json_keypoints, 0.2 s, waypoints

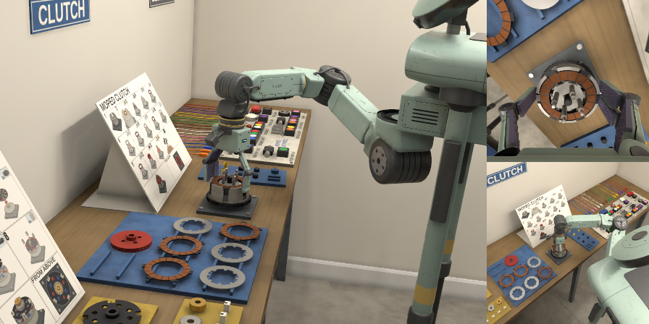R 618 104 888, 0 0 -100, 98 -22 0, 100. Base. Camera -13 1371 1426, 40 -86 -32, -89 -44 6
{"arm": {"points": [618.0, 103.7, 1007.7, 559.5, 116.8, 887.6, 676.9, 90.6, 887.7]}, "base": [0.0, 0.0, 0.000]}

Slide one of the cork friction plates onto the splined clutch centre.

{"arm": {"points": [618.1, 103.7, 992.7, 560.0, 116.7, 872.7, 676.3, 90.7, 872.7]}, "base": [-0.2, -0.1, 0.000]}
